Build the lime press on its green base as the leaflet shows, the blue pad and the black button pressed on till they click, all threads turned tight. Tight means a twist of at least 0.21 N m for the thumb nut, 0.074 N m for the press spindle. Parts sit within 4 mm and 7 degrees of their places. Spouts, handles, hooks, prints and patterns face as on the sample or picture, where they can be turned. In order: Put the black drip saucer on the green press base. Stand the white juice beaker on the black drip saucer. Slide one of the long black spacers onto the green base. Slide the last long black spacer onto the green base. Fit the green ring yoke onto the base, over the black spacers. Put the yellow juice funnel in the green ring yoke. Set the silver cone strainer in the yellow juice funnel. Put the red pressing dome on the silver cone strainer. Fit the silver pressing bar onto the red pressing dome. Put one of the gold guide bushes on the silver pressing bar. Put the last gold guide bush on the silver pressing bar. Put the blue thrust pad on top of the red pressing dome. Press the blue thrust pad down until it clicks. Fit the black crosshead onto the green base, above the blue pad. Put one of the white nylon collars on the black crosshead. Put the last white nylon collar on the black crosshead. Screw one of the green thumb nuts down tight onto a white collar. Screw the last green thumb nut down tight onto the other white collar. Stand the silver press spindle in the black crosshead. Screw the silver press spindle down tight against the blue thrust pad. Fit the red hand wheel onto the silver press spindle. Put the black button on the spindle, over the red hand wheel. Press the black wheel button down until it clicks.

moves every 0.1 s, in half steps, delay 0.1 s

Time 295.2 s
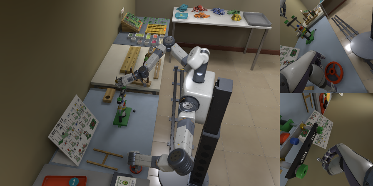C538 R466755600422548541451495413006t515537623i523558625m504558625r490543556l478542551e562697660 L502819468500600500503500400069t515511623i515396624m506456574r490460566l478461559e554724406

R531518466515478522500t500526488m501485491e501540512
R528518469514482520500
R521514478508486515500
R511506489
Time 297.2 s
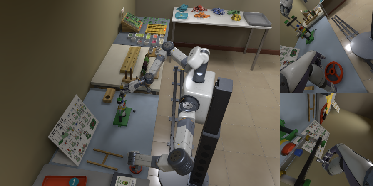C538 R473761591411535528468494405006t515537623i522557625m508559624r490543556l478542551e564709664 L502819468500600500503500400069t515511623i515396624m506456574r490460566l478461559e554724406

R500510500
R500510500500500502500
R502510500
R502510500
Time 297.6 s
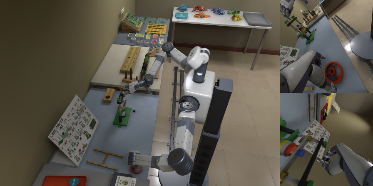C538 R473762591411535528468494405006t515537623i522557625m508559624r490543556l478542551e563711664 L502819468500600500503500400069t515511623i515396624m506456574r490460566l478461559e554724406

R500510500
R500510500
R500510500
R500510500e496502498
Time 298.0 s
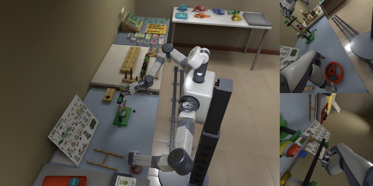C538 R473765591410535528468494405006t515536623i522557625m508559624r490543556l478542551e563714664 L502819468500600500503500400069t515511623i515396624m506456574r490460566l478461559e554724406

R500510500
R500498500t503527488i499488495m497484491
R500498500
hold
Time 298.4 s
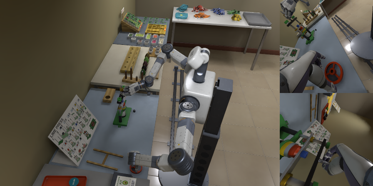C538 R473766591410534528468494405006t514536623i522557625m507559624r490543556l478542551e563714664 L502818468500600500503500400069t515511623i515396624m506456574r490460566l478461559e554724406

hold
hold
hold
R498498498500516502500
R497500494500532502500
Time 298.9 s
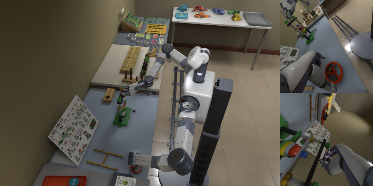C538 R473766591410535528468494405006t514536623i523557625m506559624r490543556l478542551e563714664 L502819468500600500503500400069t515511623i515396624m506456574r490460566l478461559e554724406

R497500492500540500500
R497500494500540500500
R497500494500540500500
R497498494500538500500
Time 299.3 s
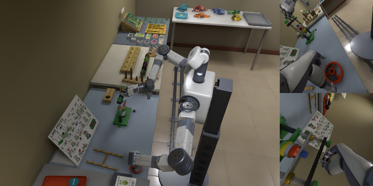C538 R473766590420535549446493416006t514536623i523557625m506559624r490543556l478542551e553715657 L502819468500600500503500400069t515511623i515396624m506456574r490460566l478461559e554724406

R497494496500524500500
R498492498
R500490500
hold
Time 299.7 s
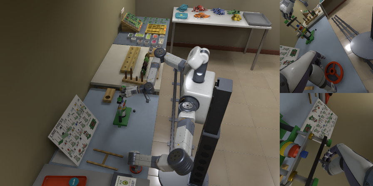C538 R473766590431535563431494427006t514536623i523557625m506559624r490543556l478542551e547717650 L502819468500600500503500400069t515511623i515396624m506456574r490460566l478461559e554724406

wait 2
R500496500t501514495i499494498m500492496
R500498500t499500500i499500500m500499500
Rt499498500i500502500m500502500
R500498500498502500500t499496500i500504500m499504500
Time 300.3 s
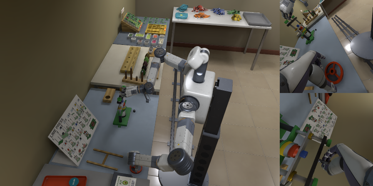C538 R473765590430535562432494427008t516535624i524557625m506559625r490543556l478542551e547717650 L502818468500600500503500400069t515511623i515396624m506456574r490460566l478461559e554724406

R500492500493502491500t499490500i500511500m500511500r500499502l500499501e502482500
R500484500488504484500t500477500i500524500m500526500r500500504l501498505
R498476502482504480500t500469500i500532500m500538498r500499504l500499503
R500478502477506475500t500476500i500524500m500526499r500498506l501498505
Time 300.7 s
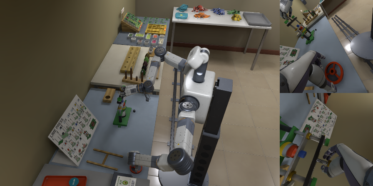C538 R473764590433541562430494429031t515524624i523569625m506572625r490542558l478541552e548714650 L502818468500600500503500400069t515511623i515396624m506456574r490460566l478461559e554724406

R498478502475506473500m500510500r500498505l500500503
R496480501475506473500t500496500m500498501r500499504l500500502
R496482501475506475500r500500502l500500502
R496484503473506474500r500500502e513478508
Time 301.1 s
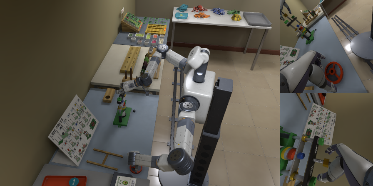C538 R473760590445562556426495433079t515500624i523593625m506595625r490540564l478540557e550709653 L502819468500600500503500400069t515511623i515396624m506456574r490460566l478461559e554724406

R496488503473506474500
R496490503473506476500l501500501
R496494503473506476500
R495496505473508476500
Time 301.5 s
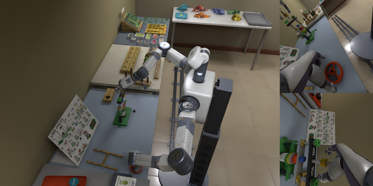C538 R472758590458579546423496436078t515500624i523593625m506594625r490540566l478540559e553705654 L502819468500600500503500400069t515511623i515396624m506456574r490460566l478461559e554724406

R495500505473508476500l500499501
R496500503473506476500
R495498505473506476500
R495498505472508478500
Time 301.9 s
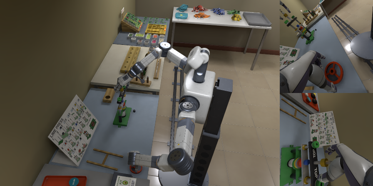C538 R472758591475592530419497441078t515500624i523593625m506594625r490540566l479539560e554707656 L502819468500600500503500400069t515511623i515396624m506456574r490460566l478461559e554724406

R495500505470508478500
R496500503472508480500e505512507
R496500503476506483500
R498500504481504488500
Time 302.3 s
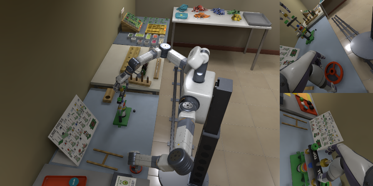C538 R472758591493599509416499446078t515500624i523593625m506594625r490540566l478539560e555709657 L502819468500600500503500400069t515511623i515396624m506456574r490460566l478461559e554724406

R500500502489504493500
R500500502496502498500
hold
hold
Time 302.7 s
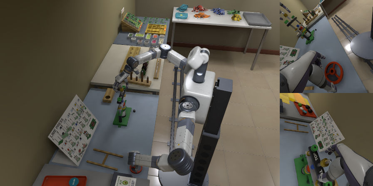C538 R472758591500600500414500449078t515500624i523593625m506594625r490540566l478539560e555711658 L502818468500600500503500400069t515511623i515396624m506456574r490460566l478461559e554724406

R476502467
R453502438
R447504439
R454504464
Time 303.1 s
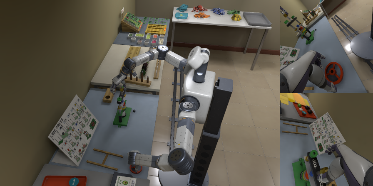C538 R466758583500600500414500448081t516497624i523593625m506594625r490540566l478539560e549712652 L502818468500600500503500400069t515511623i515396624m506456574r490460566l478461559e554724406

R460504499t498504500e477502473
R465504524500500500500t497503500e490502487
R479504540t495502500
R499504544
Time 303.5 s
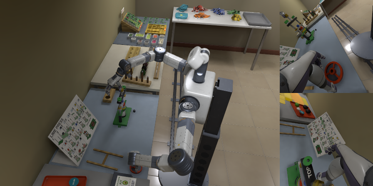C538 R458759582500600500414500449074t519504625i523593625m506594625r490540566l478539560e544712645 L502819468500600500503500400069t515511623i515396624m506456574r490460566l478461559e554724406

R523504539t495495499
R539504523t498492499
R544504499t501491499
R539502477t504493499
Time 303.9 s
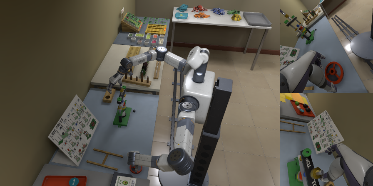C538 R462760589500600500414500449076t509502624i523593625m506594625r490540566l478539560e548713651 L502818468500600500503500400069t515511623i515396624m506456574r490460566l478461559e554724406

R519502460t506497500
R496502455t506500501e484490480
R474502465t505503501
R462502485t502505501
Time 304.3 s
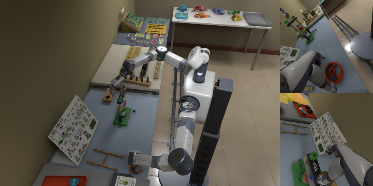C538 R464760582500600500414500449084t516494624i523593625m506594625r490540566l478539560e547712650 L502818468500600500503500400069t515511623i515396624m506456574r490460566l478461559e554724406

R462506511t499506501
R470504531t497505501
R489506543t493503500
R510506546t492499499
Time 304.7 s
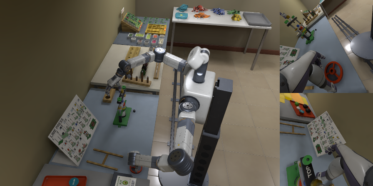C538 R457760583500600500414500449074t520504625i523593625m506594625r490540566l478539560e544713646 L502819468500600500503500400069t515511623i515396624m506456574r490460566l478461559e554724406

R532506532t494494499
R545506514t497490499
R542504487t501491499
R531502466t504493499e504488502
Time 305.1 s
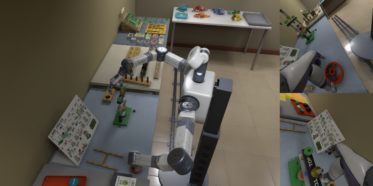C538 R463762589500600500414500449077t509501624i523593625m506594625r490540566l478539560e548714651 L502818468500600500503500400069t515511623i515396624m506456574r490460566l478461559e554724406

R508504455t505497500
R485504458t506501501
R467504476t504504501
R460504497t500506501
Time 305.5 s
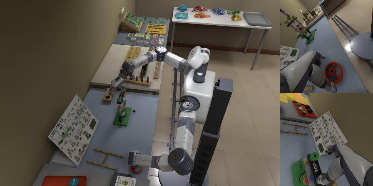C538 R463762581500600500414500449085t517494623i523593625m506594625r490540566l478539560e547713649 L502818468500600500503500400069t515511623i515396624m506456574r490460566l478461559e554724406

R465504520t498507501
R479506538t494506501
R501506544t492502500
R521506541t493499499
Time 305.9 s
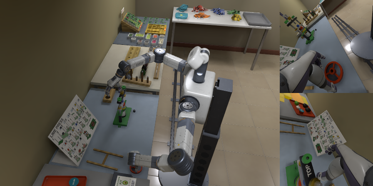C538 R457763585500600500414500449073t519506625i523593625m506594625r490540566l478539560e544715646 L502819468500600500503500400069t515511623i515396624m506456574r490460566l478461559e554724406

R539508523t495493499e528498534
R546506500t499492499e525492527
R535504476t502492499e509492509
R519504460t505495500e495494493
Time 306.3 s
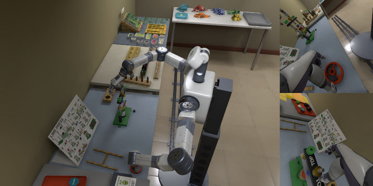C538 R464764588500600500414500449078t509501624i523593625m506594625r490540566l478539560e549715652 L502818468500600500503500400069t515511623i515396624m506456574r490460566l478461559e554724406

R495504457t506498500
R474506467t506501501
R461506487t504503501
R461506509t502504501
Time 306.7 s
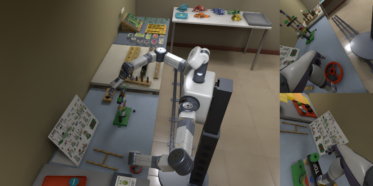C538 R462764580500600500414500448083t517495624i523593625m506594625r490540566l478539560e546714648 L502819468500600500503500400069t515511623i515396624m506456574r490460566l478461559e554724406

R472504531t498505501
R486506545t494504500
R510506546t493501500
R534506536t493496499
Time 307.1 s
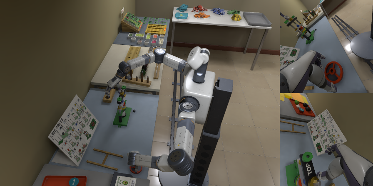C538 R457765586500600500414500449071t519507625i523593625m506594625r490540566l478539560e544716647 L502819468500600500503500400069t515511623i515396624m506456574r490460566l478461559e554724406

R565508528t495491499e544492550
R586508521t499486499
R565504510t503488499
R526500503t503497500
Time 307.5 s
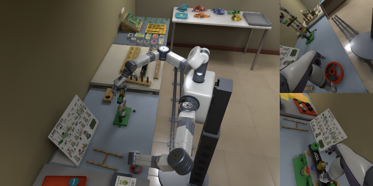C538 R470766591500600500414500449078t512500624i523593625m506594625r490540566l478539560e552715656 L502818468500600500503500400069t515511623i515396624m506456574r490460566l478461559e554724406

Rt503501500
hold
hold
hold
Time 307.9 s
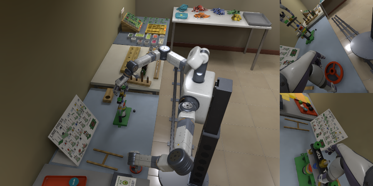C538 R471766591500600500414500449079t515500624i523593625m506594625r490540566l478539560e554715658 L502819468500600500503500400069t515511623i515396624m506456574r490460566l478461559e554724406

R502498502
R502498502
hold
hold
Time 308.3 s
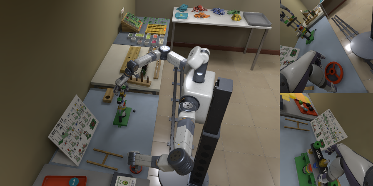C538 R472766591500600500414500449078t515500624i523593625m506594625r490540566l478539560e555715658 L502819468500600500503500400069t515511623i515396624m506456574r490460566l478461559e554724406

hold
R500498500t500514500i500487500m500488500
hold
Rt500513500i500488500m500488500
R500502500t500511500i500488500m500488500
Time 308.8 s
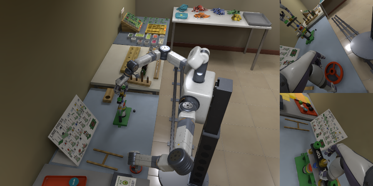C538 R472765591500600500414500449056t515512624i523582625m506583625r490540566l478539560e555715658 L502819468500600500503500400069t515511623i515396624m506456574r490460566l478461559e554724406

Rt500510500i500488500m500488500
R500502500t500509500i500488500m500488500
Rt500509500i500488500m500488500
Rt500509500i500489500m500488500
